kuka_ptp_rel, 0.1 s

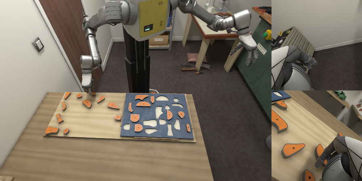R joints -65 22 15 132 14 -40 34, 100 -534 939, 0 0 -100, 81 -59 0, 25, tips 14 22 134, 16 79 135, 7 47 80, -10 43 72. L joints 23 54 -17 128 40 -91 45, 582 340 1162, 0 0 -100, -100 0 0, 104, tips 9 10 133, 25 -112 135, 6 -113 135, -11 -113 131. Torso joints 915. Base. Camera 892 -568 1737, -58 30 -75, 51 86 -6

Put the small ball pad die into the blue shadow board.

R: PTP_REL {A1 0.51, A2 -0.32, A3 -0.31, A4 -1.03, A5 -0.25, A6 0.58, A7 -0.33}
